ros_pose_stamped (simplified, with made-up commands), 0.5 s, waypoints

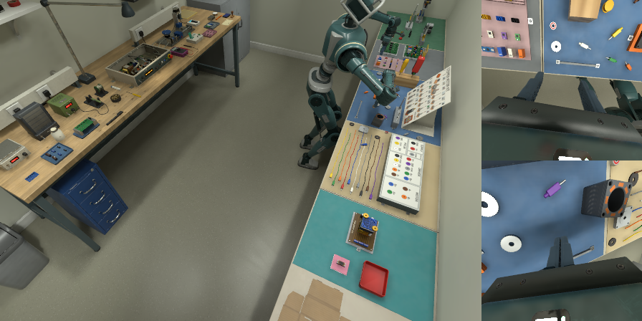R 309 -213 842, -9 -35 -93, -23 -90 36, 1. L 363 271 982, 1 0 -100, -39 -92 0, 69. Base. Camera -269 -1799 2003, -15 62 -77, 98 21 -3
right_pose: {position: {x: 0.3090, y: -0.2126, z: 0.8416}, orientation: {x: 0.975, y: -0.124, z: -0.025, w: 0.180}}
right_gripper: {position: 0.0010}
left_pose: {position: {x: 0.3631, y: 0.2709, z: 0.9824}, orientation: {x: 0.980, y: -0.197, z: 0.004, w: 0.001}}
left_gripper: {position: 0.0688}
base: {forward: 0.0000, left: 0.0000, turn_left: 0.000}

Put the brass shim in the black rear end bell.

right_pose: {position: {x: 0.3051, y: -0.2123, z: 0.8074}, orientation: {x: 0.976, y: -0.124, z: -0.023, w: 0.179}}
right_gripper: {position: 0.0001}
left_pose: {position: {x: 0.3626, y: 0.2705, z: 0.9830}, orientation: {x: 0.980, y: -0.197, z: 0.004, w: 0.001}}
base: {forward: -0.0003, left: 0.0000, turn_left: 0.000}
